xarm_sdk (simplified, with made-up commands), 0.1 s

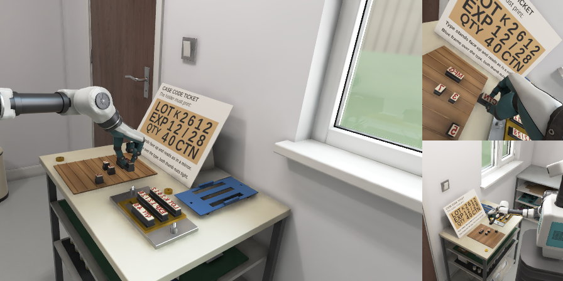R 431 -513 80, 0 0 -100, 94 -34 0, 4, tips 15 34 124, 16 61 125, 7 45 63, -10 43 56, -22 42 51. Base. Camera -184 -1095 458, 85 42 -33, 48 -87 11
arm.set_servo_cartesian([430.9, -513.3, 80.1, -180.0, 0.1, 69.8])
arm.set_gripper_position(32)
arm.move_thumb(15.3, 34.1, 123.6)
arm.move_index(15.6, 60.9, 125.1)
arm.move_middle(6.8, 44.6, 62.8)
arm.move_ring(-10.2, 42.7, 55.7)
arm.move_little(-21.9, 42.1, 50.6)
base.move(0.0, 0.0, 0.0)

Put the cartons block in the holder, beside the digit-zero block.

arm.set_servo_cartesian([388.1, -555.6, 81.4, -179.8, 0.0, 69.8])
arm.set_gripper_position(0)
arm.move_thumb(16.3, 46.3, 119.9)
arm.move_index(17.5, 48.7, 121.0)
arm.move_middle(6.8, 44.7, 62.8)
arm.move_ring(-10.5, 43.0, 55.6)
arm.move_little(-21.5, 42.1, 50.5)
